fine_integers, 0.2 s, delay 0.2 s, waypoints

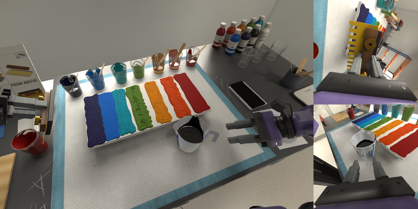R 337 -271 112, 20 82 -53, 97 -23 0, 40. L 429 320 188, 20 -81 -55, 32 -48 82, 27. Base. Head -5 52. Camera 125 -6 565, 61 -5 -79, -9 -100 0
33698,-27123,11200,-18240,-14401,-10100,3997,42946,32032,18789,21009,4697,245,2697,0,0,0,-874,9085

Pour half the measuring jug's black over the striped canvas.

33757,-26513,10774,-18256,-14411,-10091,3997,42612,32969,18263,21176,2813,1500,30,-1,0,14,-855,9065
